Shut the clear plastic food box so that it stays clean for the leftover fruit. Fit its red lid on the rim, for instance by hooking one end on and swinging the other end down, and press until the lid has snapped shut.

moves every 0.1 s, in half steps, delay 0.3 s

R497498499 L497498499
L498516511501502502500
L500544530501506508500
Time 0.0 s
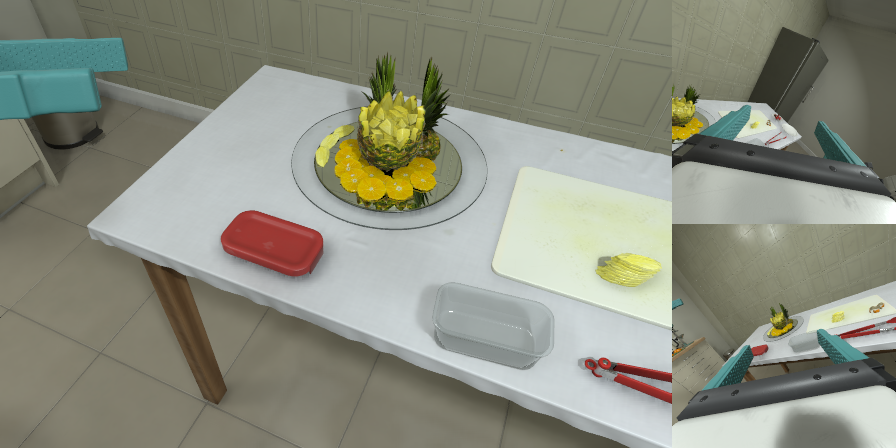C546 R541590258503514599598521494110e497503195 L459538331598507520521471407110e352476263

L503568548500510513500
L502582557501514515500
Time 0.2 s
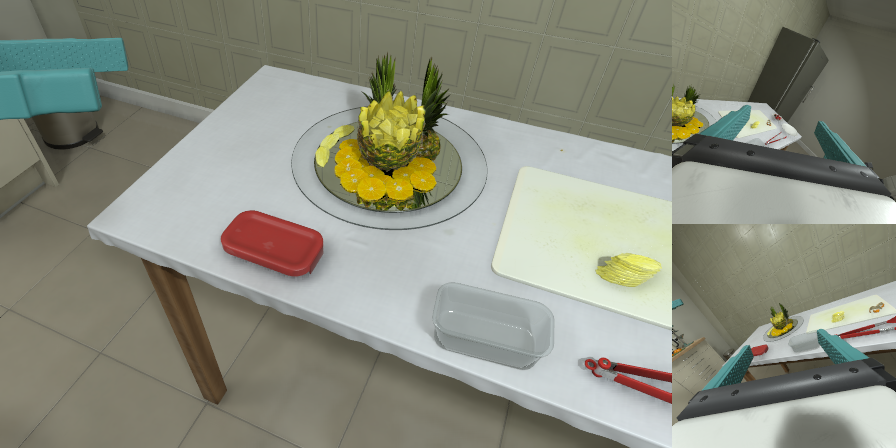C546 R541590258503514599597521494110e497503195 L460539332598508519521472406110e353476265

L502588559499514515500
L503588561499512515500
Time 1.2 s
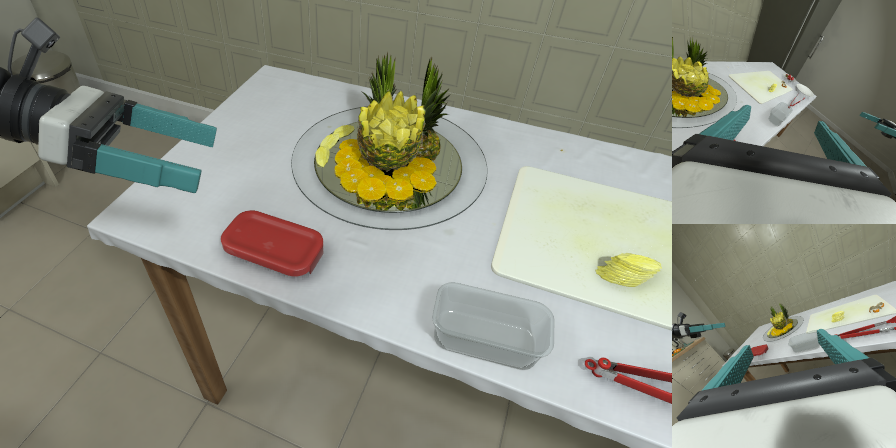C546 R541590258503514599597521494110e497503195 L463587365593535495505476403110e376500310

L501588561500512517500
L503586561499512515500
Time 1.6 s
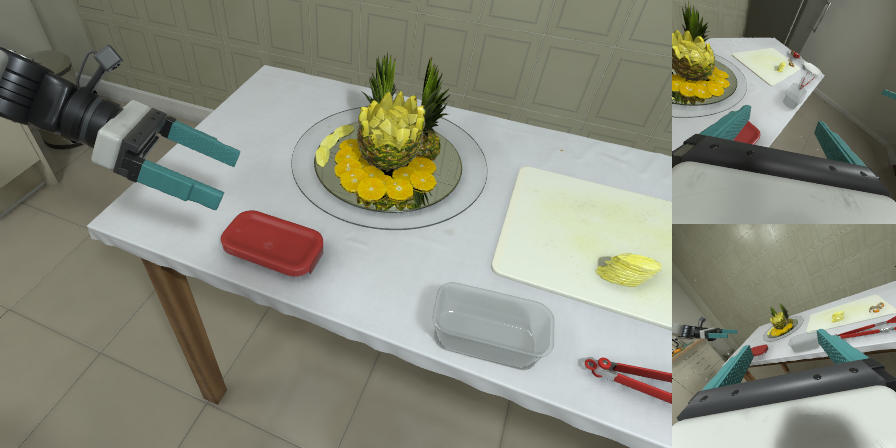C546 R541590258503514599597521494110e497503195 L464606378587547486497476403110e385517323

L501568549502510512500
L501560542502508510500
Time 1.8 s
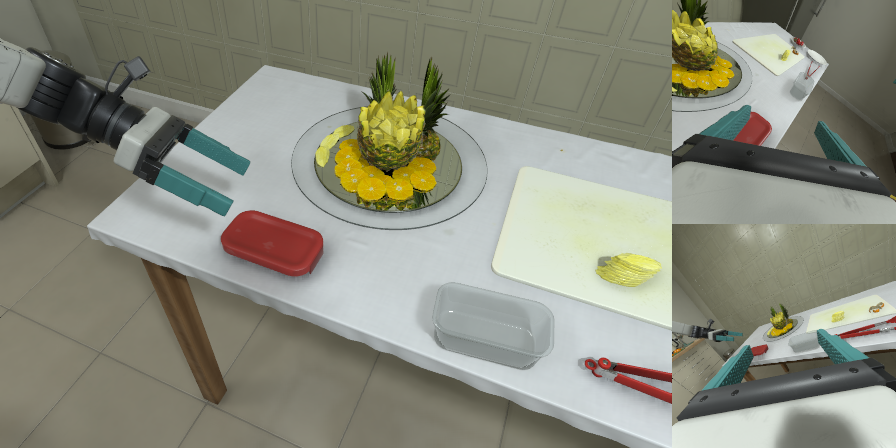C546 R541590258503514599597521494110e497503195 L464616385583552482494476403110e388528329

L500548534501506508500
L499538526500504506500
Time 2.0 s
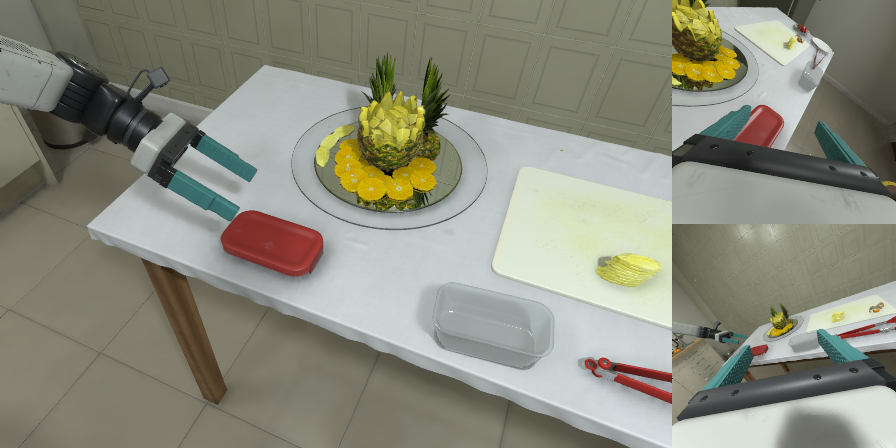C546 R541590258503514599597521494110e497503195 L465624391580556478491476403110e391539333

L499528520501502504500
L499520515501502504500
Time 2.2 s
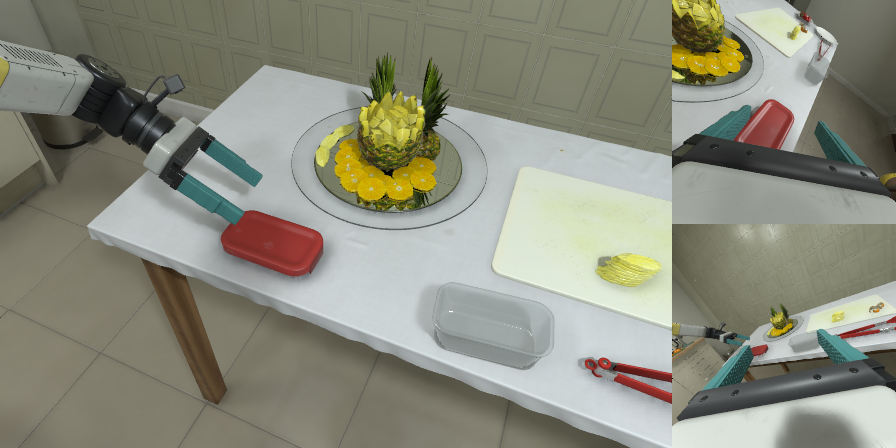C546 R541590258503514599597521494110e497503195 L465630395577559476489475404110e392548336

L499510509
hold
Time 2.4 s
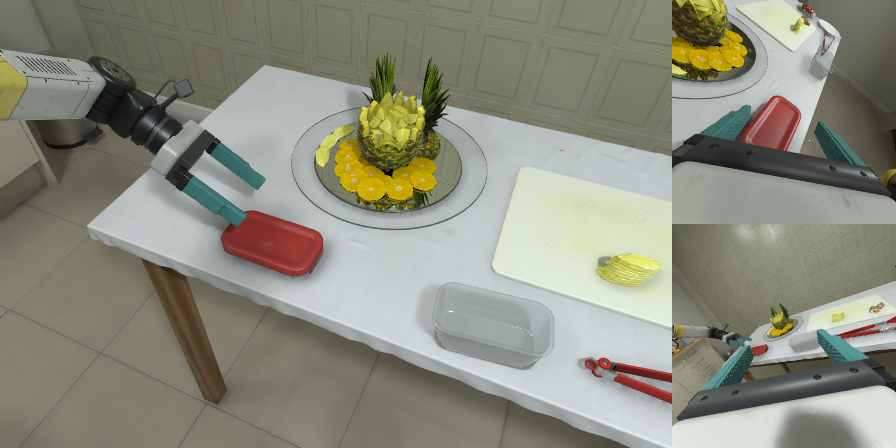C546 R541590258503514599597521494110e497503195 L465633397576561475488475404110e392554337

L497498499
hold
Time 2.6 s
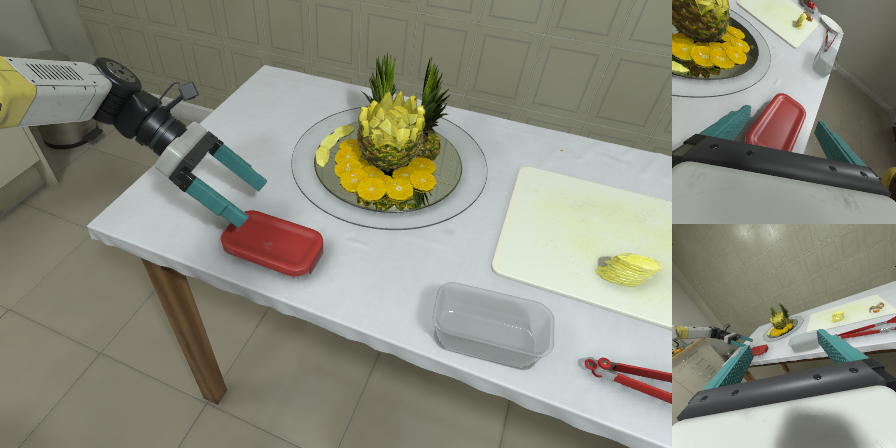C546 R541590258503514599597521494110e497503195 L465635399575562475488475404110e393558338

hold
hold
hold
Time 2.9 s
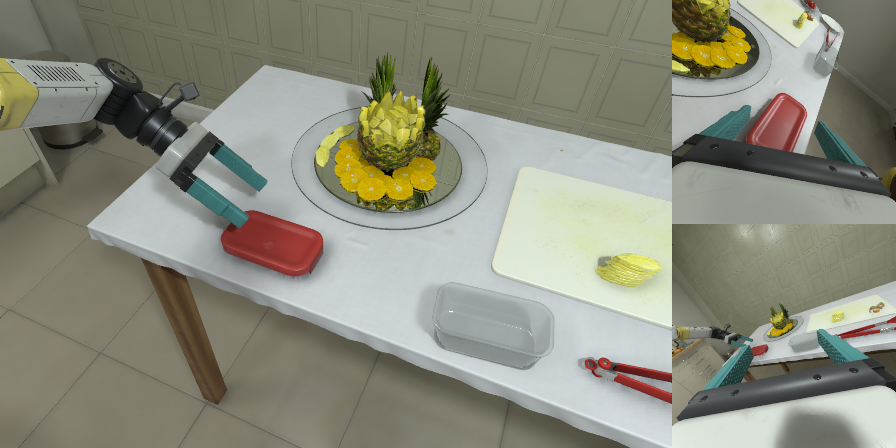C546 R541590258503514599597521494110e497503195 L465635399575561475488476404110e393558338

L497496497
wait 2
L497498497
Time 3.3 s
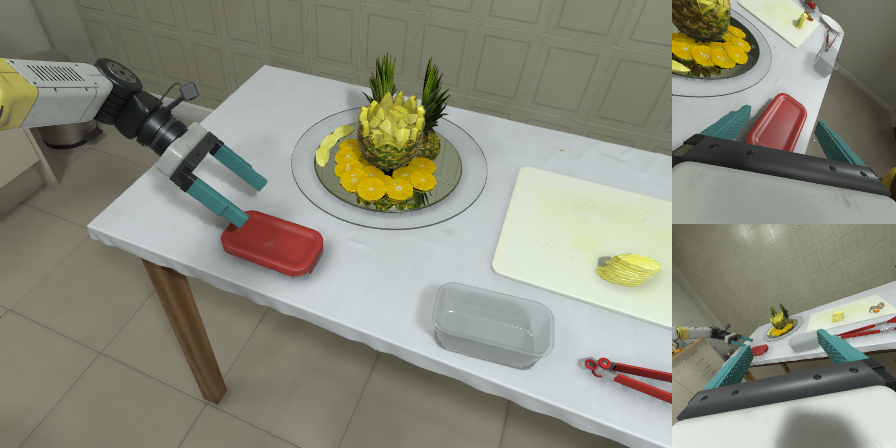C546 R541590258503514599597521494110e497503195 L465635399575561475488476404110e393557338

hold
L499502498
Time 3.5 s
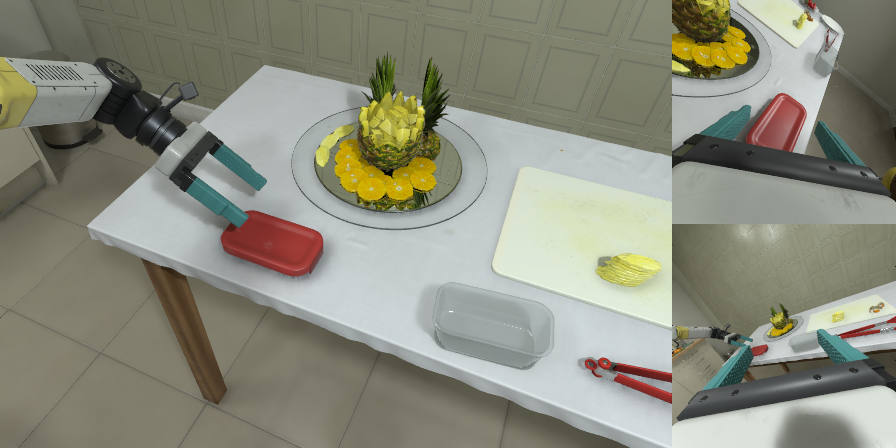C546 R541590258503514599597521494110e497503195 L465635398575561475488476404110e393557337

L505522496
L509540495
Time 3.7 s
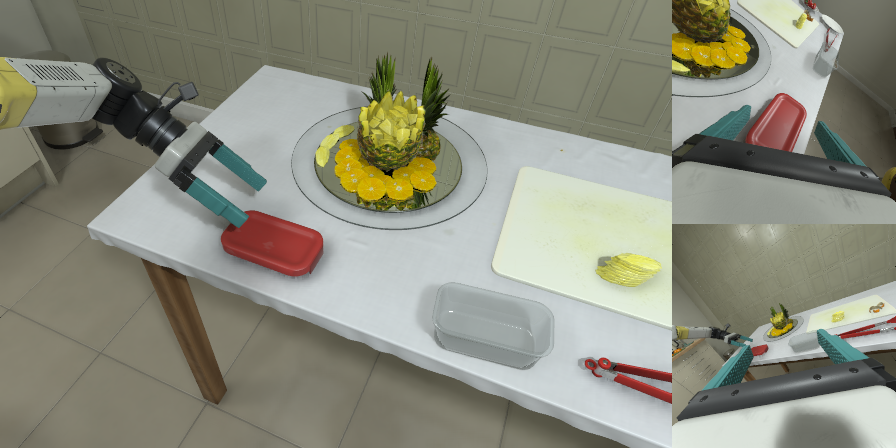C546 R541590258503514599597521494110e497503195 L465635398575561475488476404110e393557337

L511546494
L509544490500502500500
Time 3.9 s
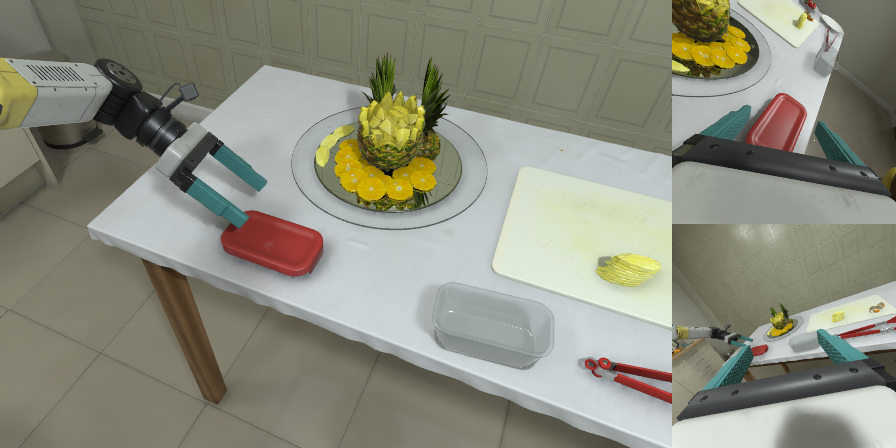C546 R541590258503514599597521494110e497503195 L466637398575561475488476404110e393559338

L502538482500504500500
L492532477502506499500
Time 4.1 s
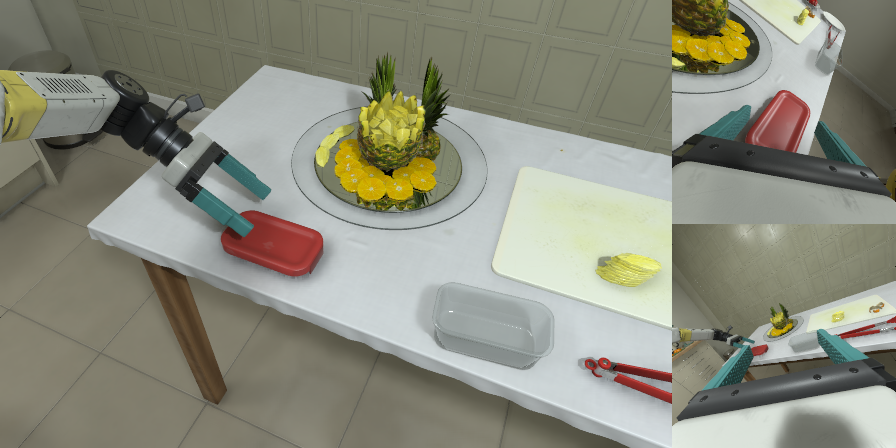C546 R541590258503514599597521494110e497503195 L467642398575561475488475404110e394563338

L484520485509512497500
L478512493517518494500
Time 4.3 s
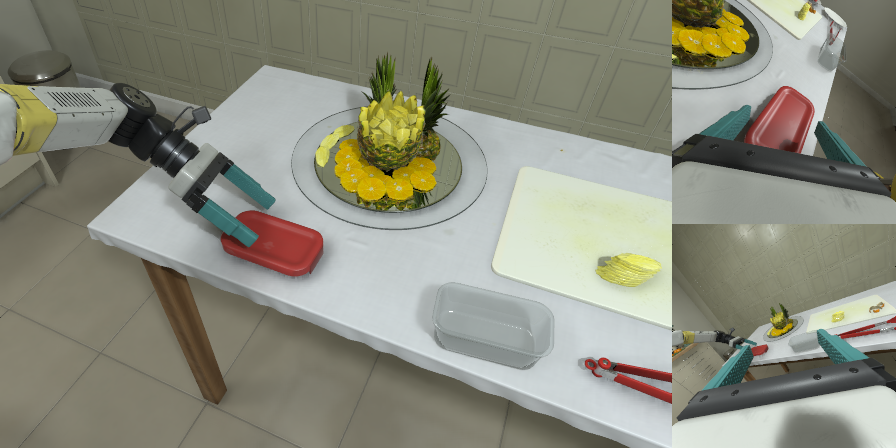C546 R541590258503514599597521494110e497503195 L468647396574562473486475404110e394566338

L476512498523520492500
L475512501524520491500
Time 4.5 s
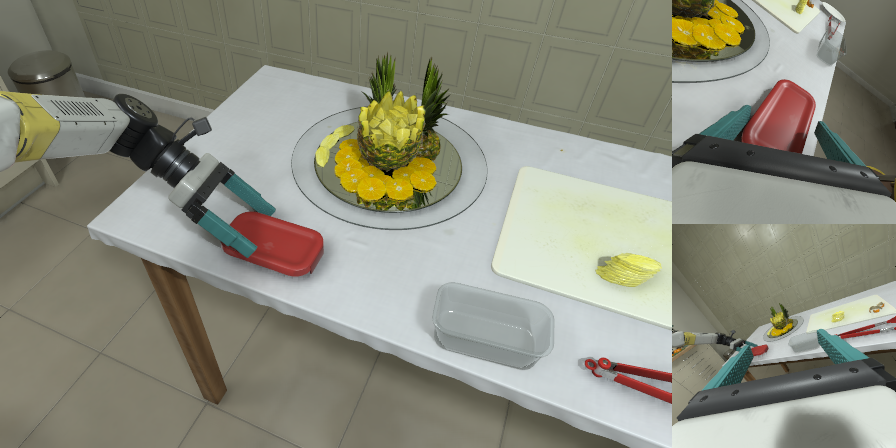C546 R541590258503514599597521494110e497503195 L466649394574561472482479404110e394566338

L479508501521518492500
L485506501515512494500
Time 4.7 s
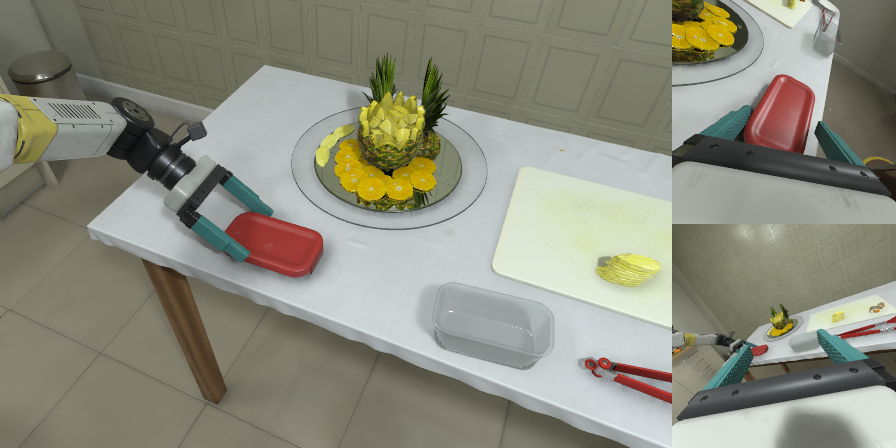C546 R541590258503514599597521494110e497503195 L464651394574562472474487404110e392567339

L491502499508506497500
hold
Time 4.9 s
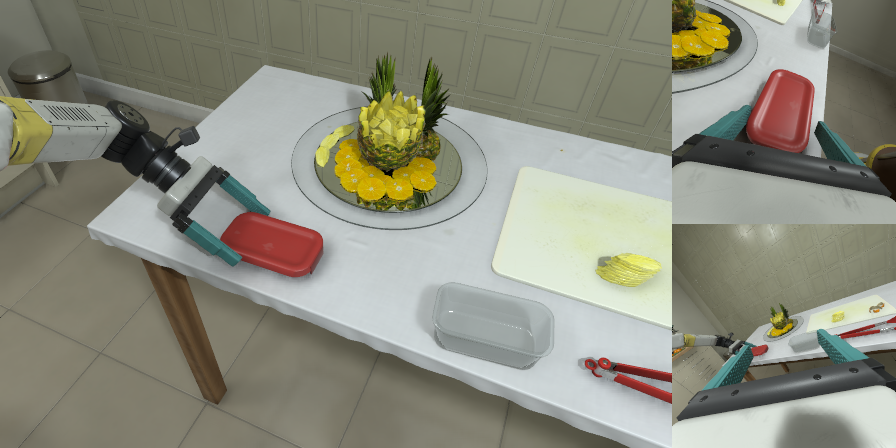C546 R541590258503514599597521494110e497503195 L462652395574562472467496406110e391568339

L497498499
L497498499500500500460
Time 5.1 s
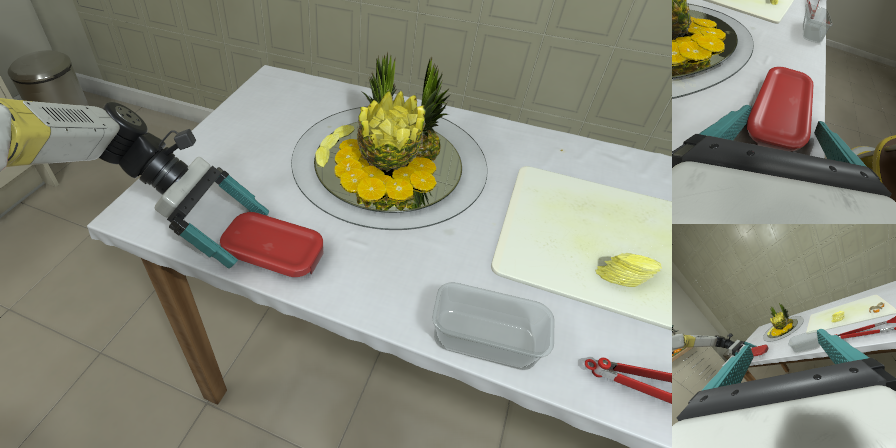C546 R541590258503514599597521494110e497503195 L461653395574562472464500407110e390568339

L497498499500500500460
L497498499500500500460
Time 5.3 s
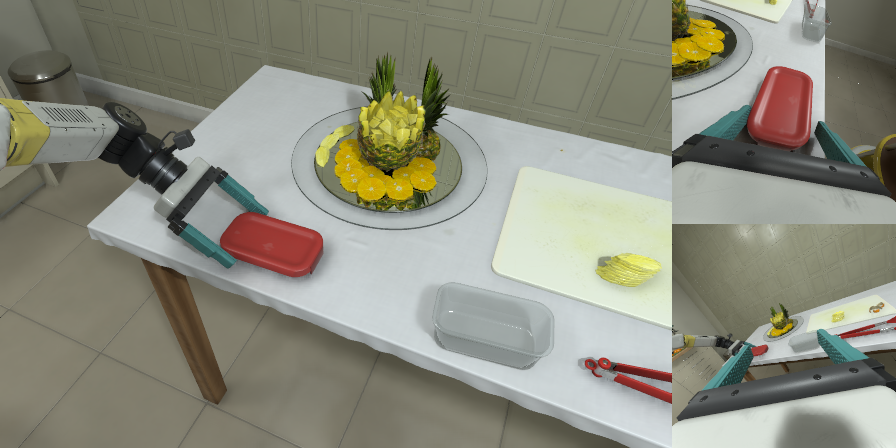C546 R541590258503514599597521494110e497503195 L461653395573562472464500407110e390568339

hold
L499498498500500500460
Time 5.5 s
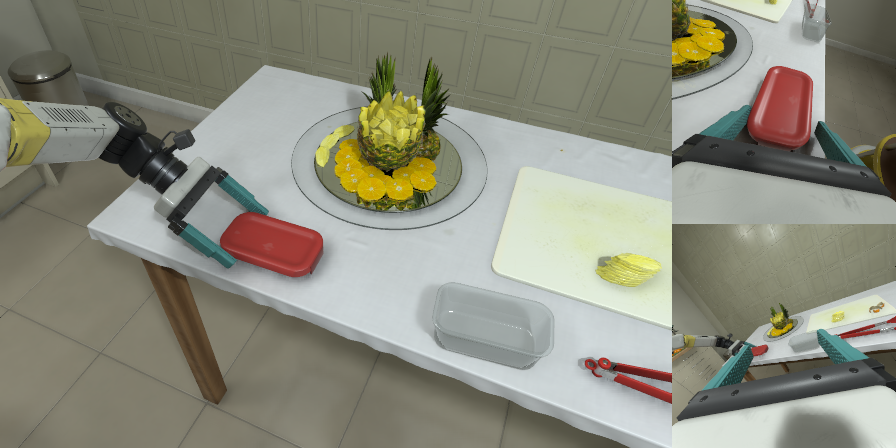C546 R541590258503514599597521494110e497503195 L461653395573562472464500407110e390568339

L499498498500500500490
L497498499500500500490
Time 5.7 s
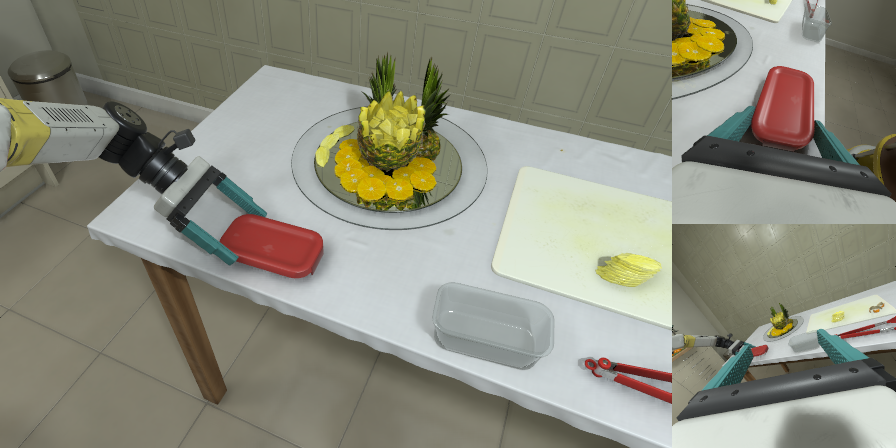C546 R541590258503514599597521494110e497503195 L461653395573562472464500407097e390568339

L497498497500500500490
Le508506497
hold
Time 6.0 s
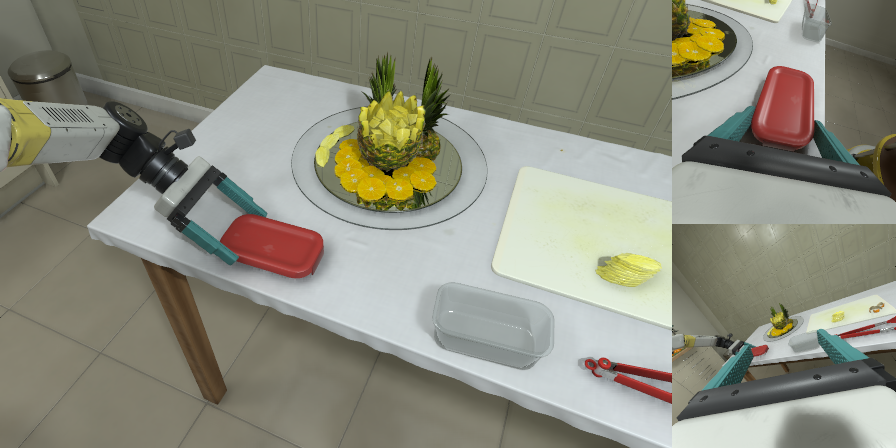C546 R541590258503514599597521494110e497503195 L461653395573562472464499407097e390568339

hold
hold
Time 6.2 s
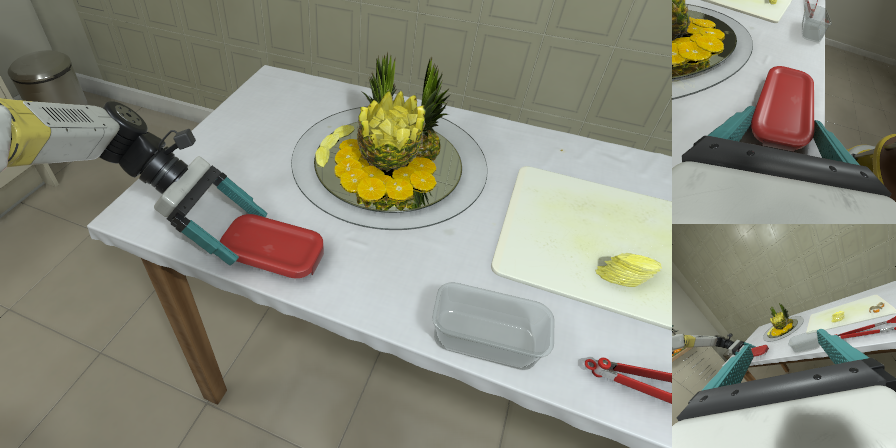C546 R541590258503514599597521494110e497503195 L461653395573562472464499407097e391568339

hold
L520478486501500497500
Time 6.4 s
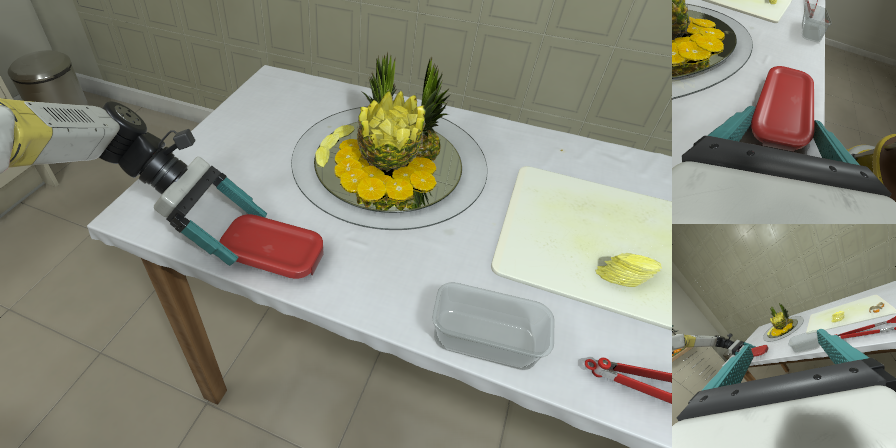C546 R541590258503514599597521494110e497503195 L461653395573562472464499407097e391568339

L544454473503498497500
L558438466
L563432462501500497500
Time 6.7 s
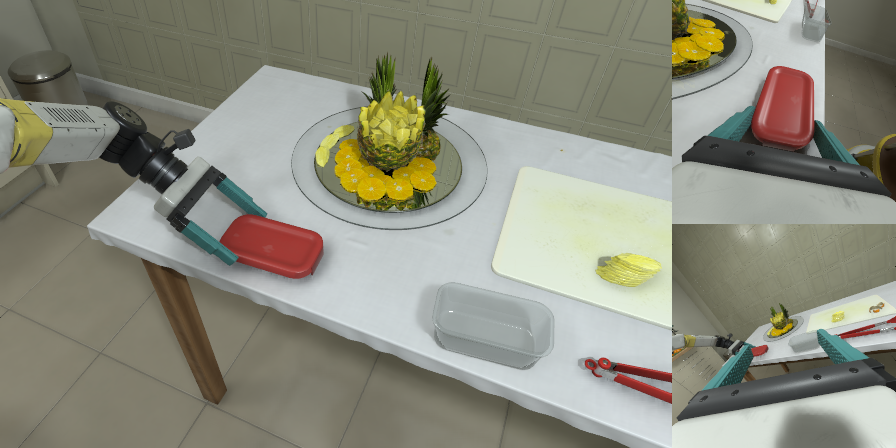C546 R541590258503514599597521494110e497503195 L461652394573562472464499407097e392566339

L568432458501500497500
L570436457503498497500
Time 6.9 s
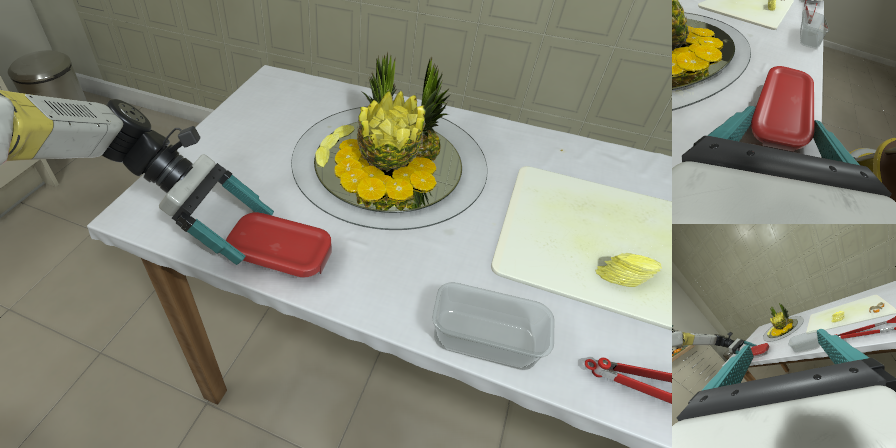C546 R541590258503514599597521494110e497503195 L468646391574561473465501406097e396557336

L576448453503498497500
L582462451502498495500e541470468
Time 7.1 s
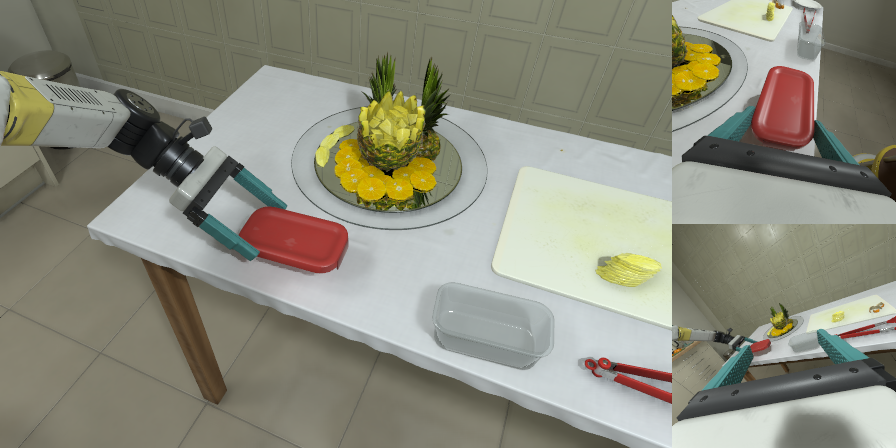C546 R541590258503514599597521494110e497503195 L475639387575561473465502406097e399550333

L586480449502498495500
L588492449502498495500
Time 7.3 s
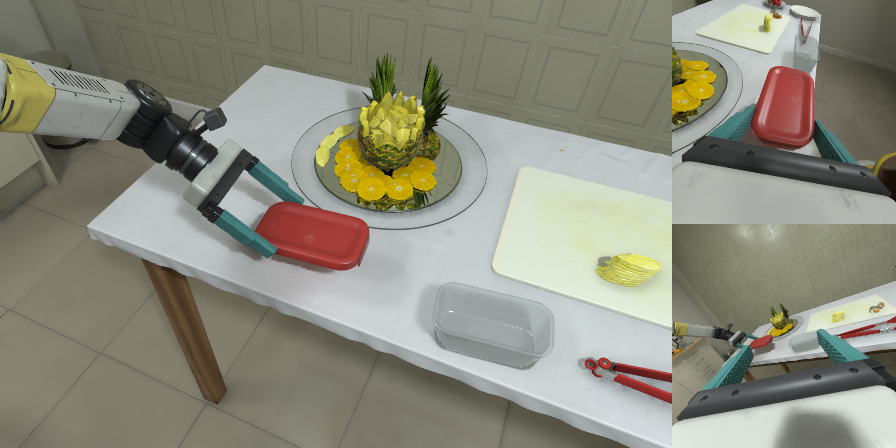C546 R541590258503514599597521494110e497503195 L483632382576560475466504406097e402543330

L588496449503498497500
L588498449505498496500
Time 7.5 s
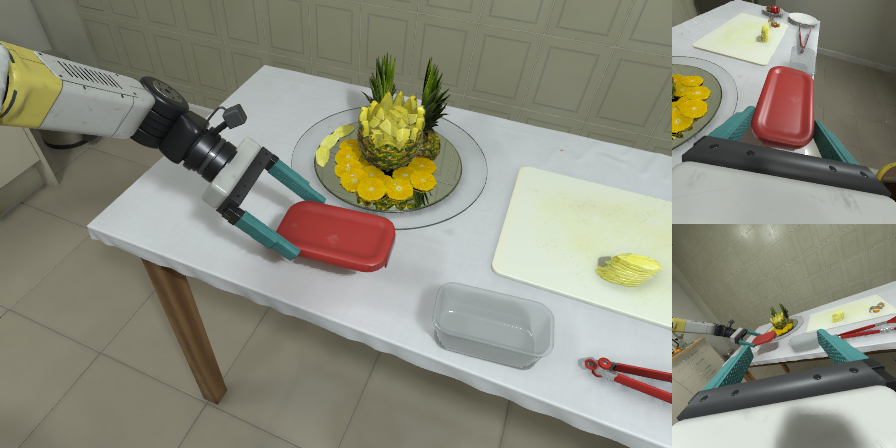C546 R541590258503514599597521494110e497503195 L493629377577559476467505406097e407541326

L588498449504496494500
L588500449502496495500
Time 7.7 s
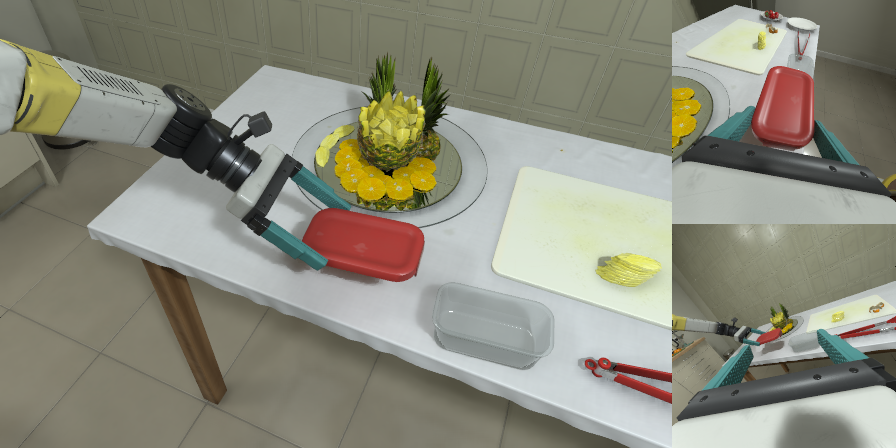C546 R541590258503514599597521494110e497503195 L503629371578558477467506406097e412541323

L581504453503498497500
L573508456503498497500e545526473
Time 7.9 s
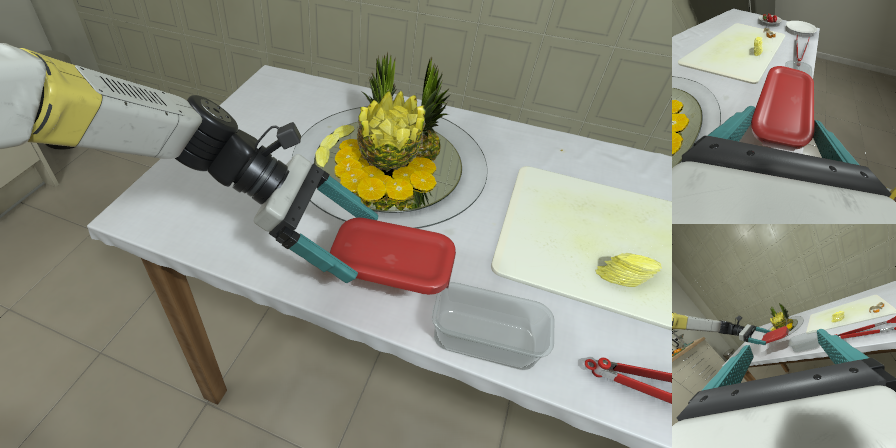C546 R541590258503514599597521494110e497503195 L513629365579558479468508406097e416541320

L563510462
L554510467501498497500
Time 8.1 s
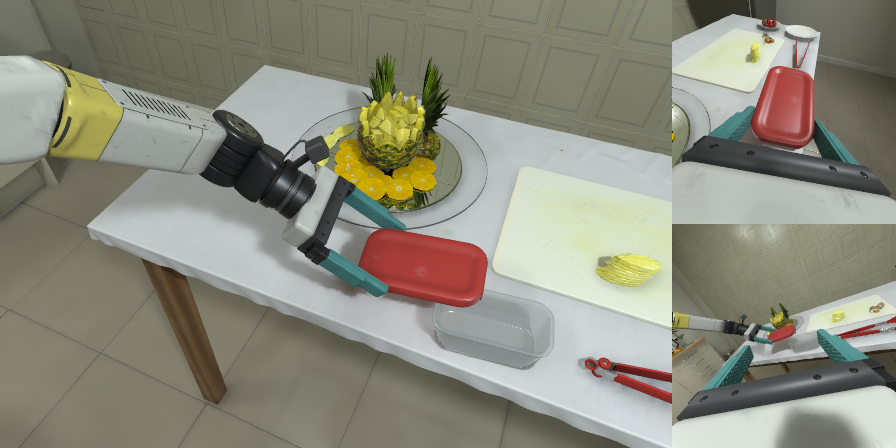C546 R541590258503514599597521494110e497503195 L523630360580557480469509405097e421543318

L542508474
L531506480501500497500
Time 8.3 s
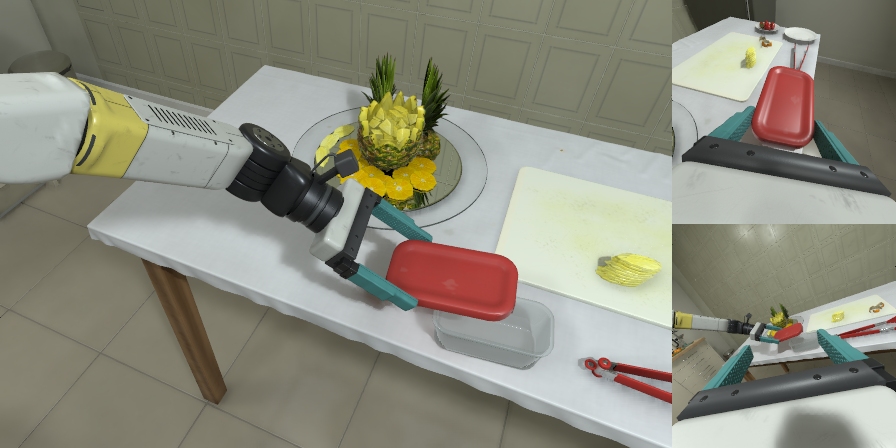C546 R541590258503514599597521494110e497502195 L531631355580556481470510405097e425545315

L522504484501500497500
L513502489
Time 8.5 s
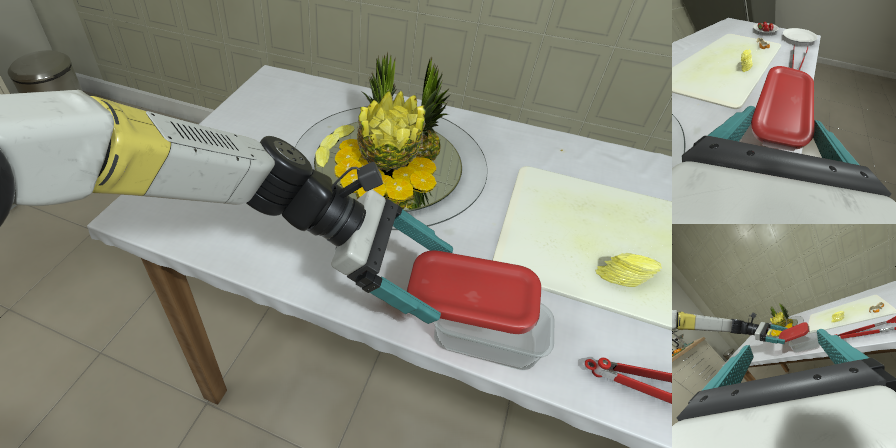C546 R541590258503514599597521494110e497502195 L537632352581556481471511405097e428547313

L505498496
hold
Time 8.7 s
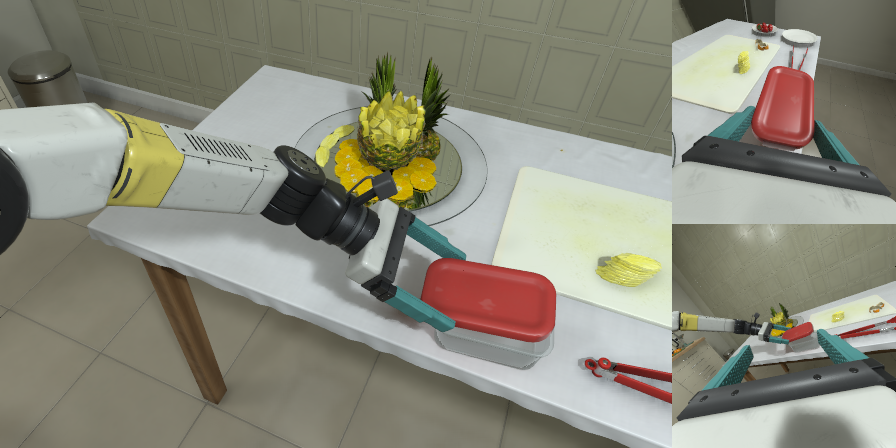C546 R541590258503514599597521494110e497502195 L540633350581555481470511405097e429549312

L497498499
hold
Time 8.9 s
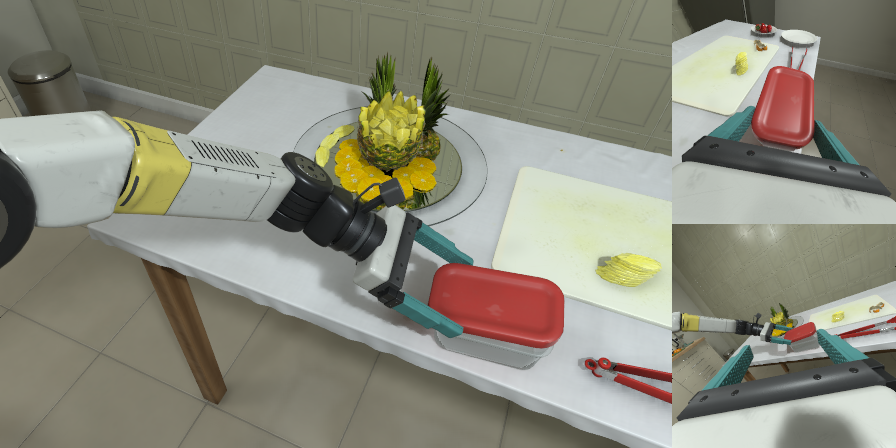C546 R541590258503514599597521494110e497502195 L542634349581555482471511405097e430550312

hold
L497506499
L495516498
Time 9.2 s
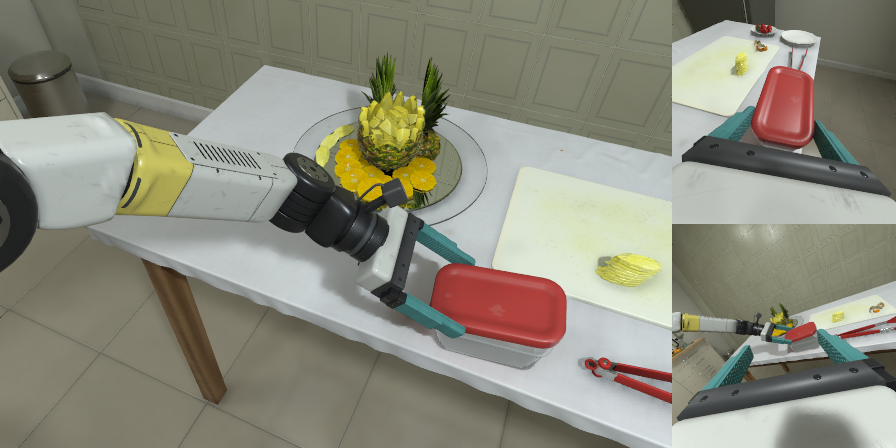C546 R541590258503514599597521494110e497502195 L542634349581555482471511405097e430550312

L495518498
L497516499
L503510497
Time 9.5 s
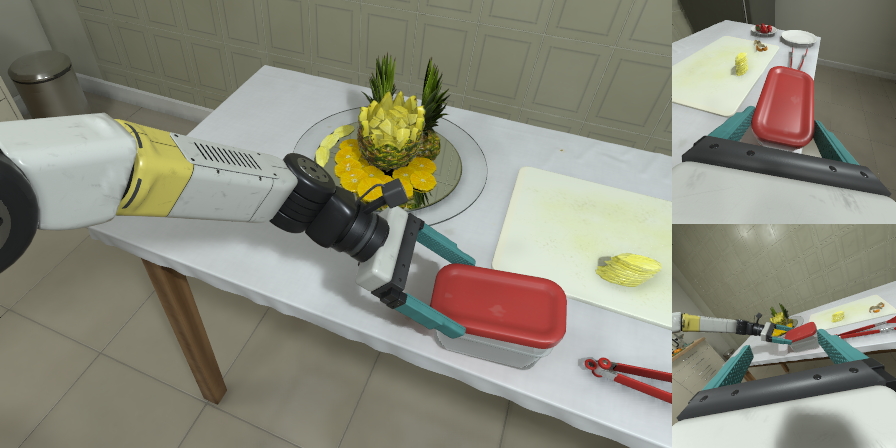C546 R541590258503514599597521494110e497502195 L542635349581555482471511405097e430551312

L509504495502500499500
L507500495504500505500
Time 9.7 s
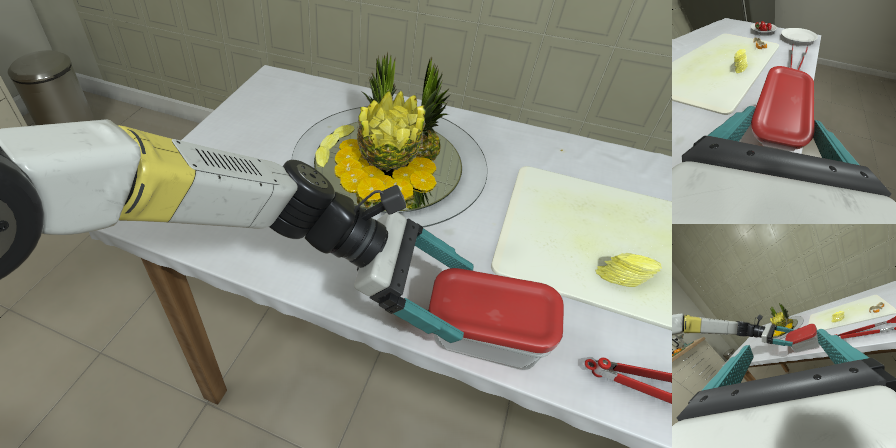C546 R541590258503514599597521494110e497502195 L542637349581555482471511405097e430552312

L499500498504500511500
L497500499503500509500
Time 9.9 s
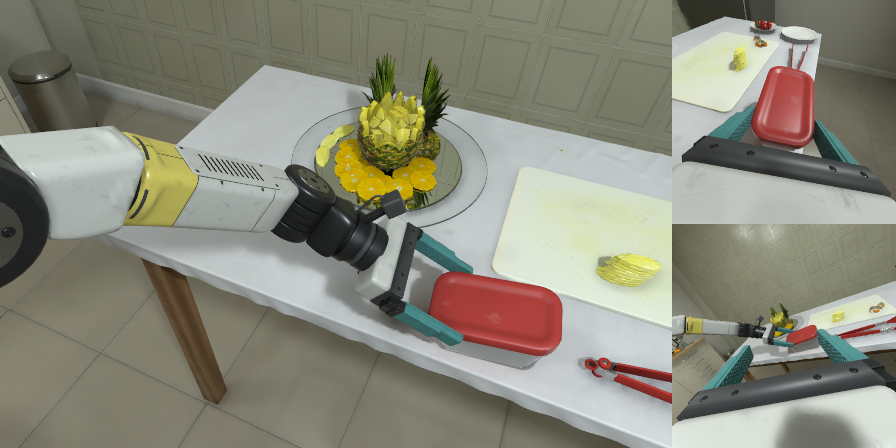C546 R541590258503514599597521494110e497502195 L542638349581555482471511405097e430554312

L498502501502498506500
L500502506
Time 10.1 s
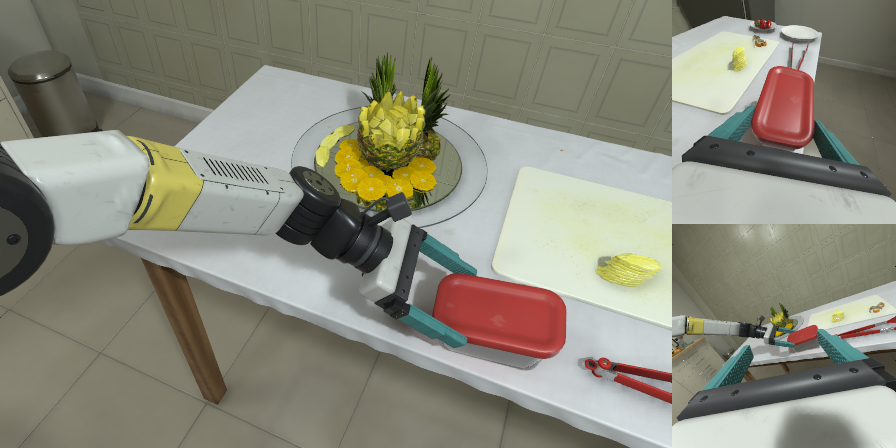C546 R541590258503514599597521494110e497502195 L543639349580558482470512405097e432553310

L501500508
L498500507
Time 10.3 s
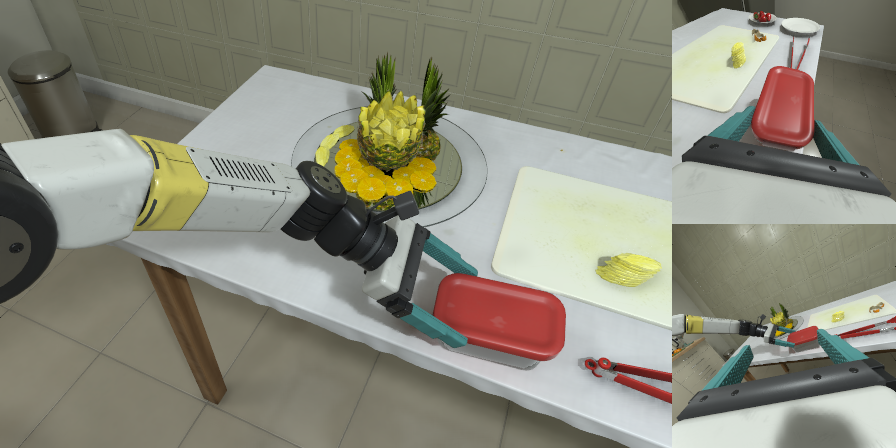C546 R541590258503514599597521494110e497502195 L543639349578560483470512405097e433553309

L498502507498500501500
L499504504494500500500
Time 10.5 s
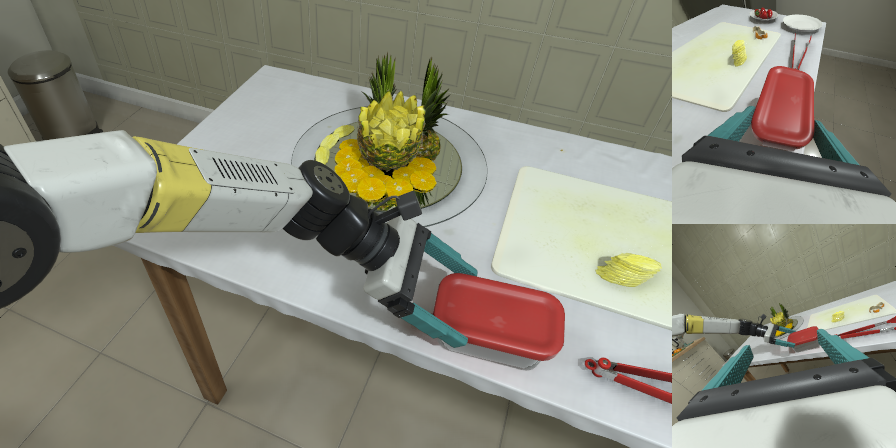C546 R541590258503514599597521494110e497502195 L544639350577561484470512405097e433555309

L499504503490500502500
L498504501486500503500
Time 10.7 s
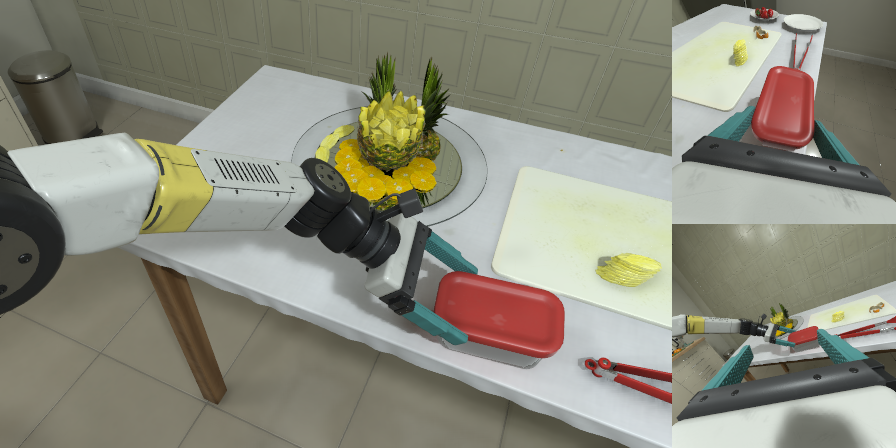C546 R541590258503514599597521494110e497502195 L544640350577561483470512405097e433556310

L497506499487500505500
L497502499491500503500
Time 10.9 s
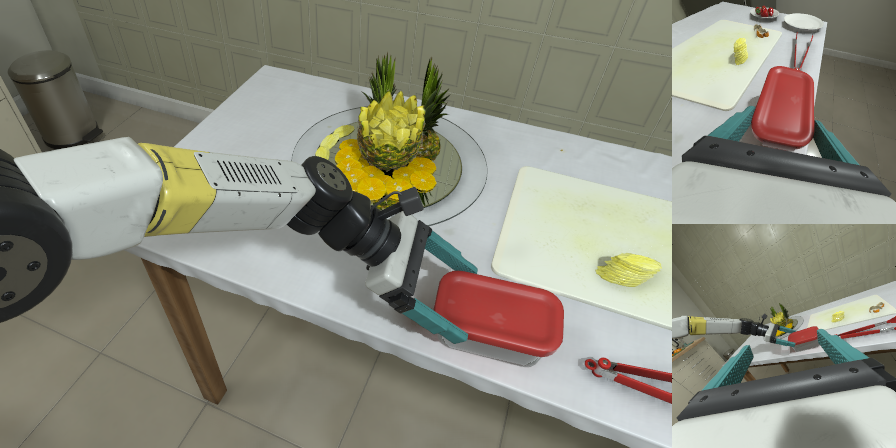C546 R541590258503514599597521494110e497502195 L544641351577561481470508405097e433560310

hold
hold
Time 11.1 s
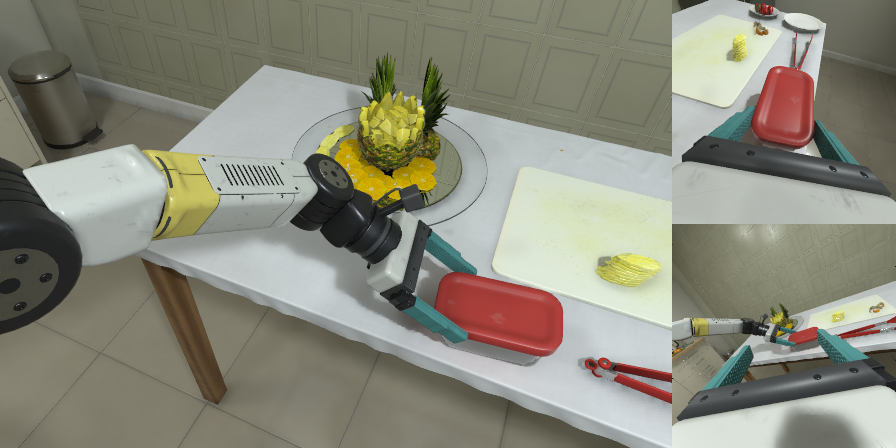C546 R541590258503514599597521494110e497502195 L544641351576562478470503405097e434564311

hold
L497504497
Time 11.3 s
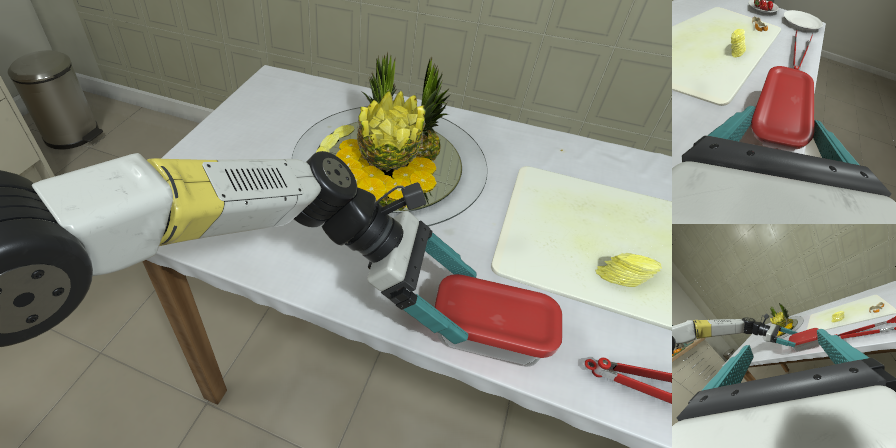C546 R541590258503514599597521494110e497502195 L544642351575562476470500405097e434566311

L497510497
L497512499
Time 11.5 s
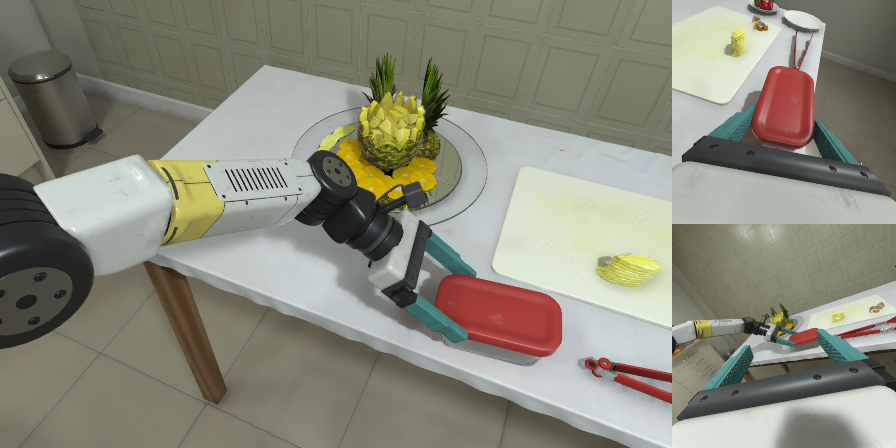C546 R541590258503514599597521494110e497502195 L544642351575562476470500405097e434566311

L495516498
L495516498
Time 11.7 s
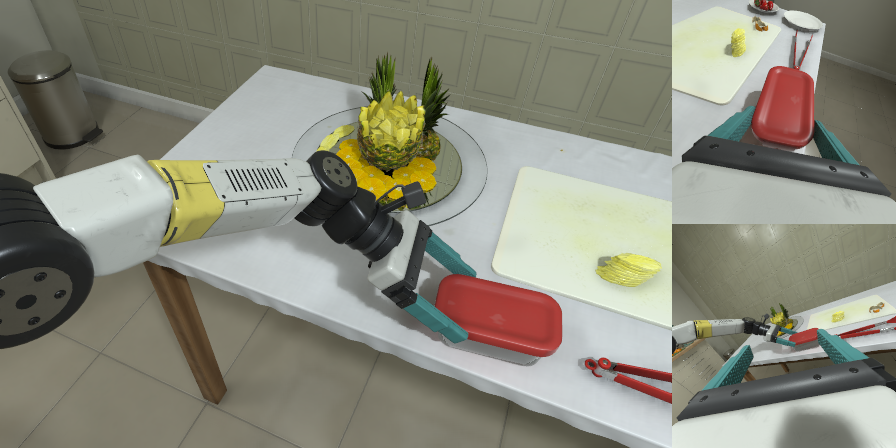C546 R541590258503514599597521494110e497502195 L544642351575561476470500405097e434566311

hold
hold
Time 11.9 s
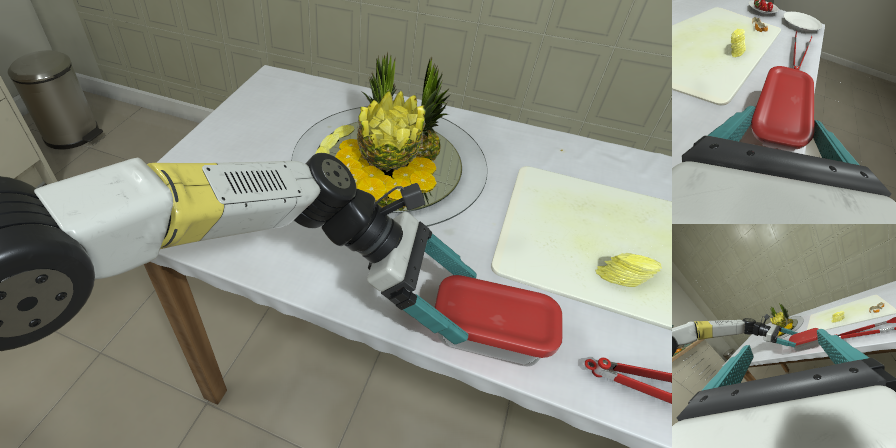C546 R541590258503514599597521494110e497503195 L544642351576561476470500405097e433567311

hold
L497508497
